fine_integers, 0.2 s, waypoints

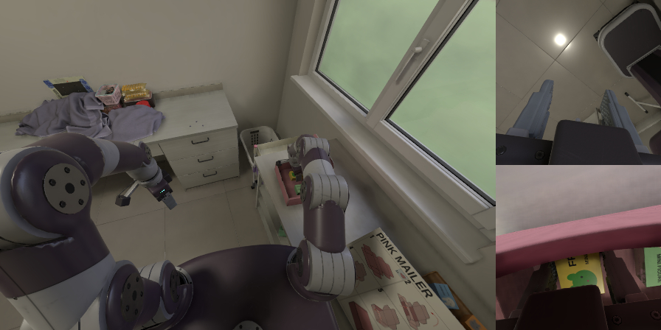R 547 -366 25, 1 -24 -97, -100 -3 0, 56. L 338 226 294, 0 1 -100, -77 -64 0, 60. Base. Camera 18 -11 840, 61 -9 -78, -14 -99 0
54690,-36574,2473,21207,-20658,2622,5649,33803,22620,29446,-28418,13269,21,5962,0,0,0

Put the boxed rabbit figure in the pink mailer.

54678,-36589,3259,21205,-20661,2637,6249,33813,22608,29443,-28416,13269,12,5962,-6,-6,1
